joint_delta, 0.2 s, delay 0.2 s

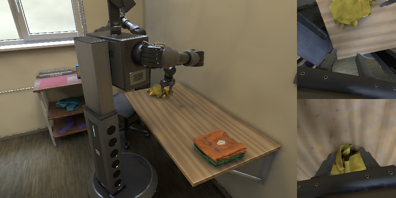R joints 79 8 -102 90 -64 -13 97, 496 -5 69, 7 20 -98, -95 31 0, 67. L joints 114 29 -119 128 -64 7 -44, 426 210 231, 0 0 -100, -74 -67 0, 50. Torso joints 740. Base. Camera -594 -906 723, 62 64 -45, 71 -71 -1

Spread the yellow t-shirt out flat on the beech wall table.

R482452481421498506476500 L500501500500500500500500 B500500500
